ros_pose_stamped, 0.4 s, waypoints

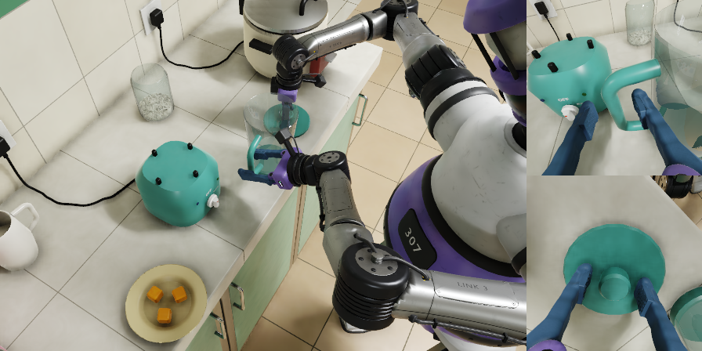R 284 -495 29, 0 0 -100, 38 93 0, 56. L 431 -284 116, 66 -61 -43, -65 -75 7, 46. Camera 566 348 948, -15 -58 -80, -97 24 0
right_pose: {position: {x: 0.2836, y: -0.4953, z: 0.0286}, orientation: {x: -0.191, y: -0.982, z: -0.002, w: 0.000}}
right_gripper: {position: 0.0559}
left_pose: {position: {x: 0.4309, y: -0.2845, z: 0.1163}, orientation: {x: 0.798, y: -0.278, z: 0.490, w: 0.213}}
left_gripper: {position: 0.0458}

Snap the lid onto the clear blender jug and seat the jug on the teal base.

right_pose: {position: {x: 0.2836, y: -0.4954, z: 0.0286}, orientation: {x: -0.191, y: -0.982, z: -0.002, w: 0.000}}
right_gripper: {position: 0.0159}
left_pose: {position: {x: 0.4308, y: -0.2846, z: 0.1160}, orientation: {x: 0.798, y: -0.279, z: 0.490, w: 0.213}}
left_gripper: {position: 0.0039}
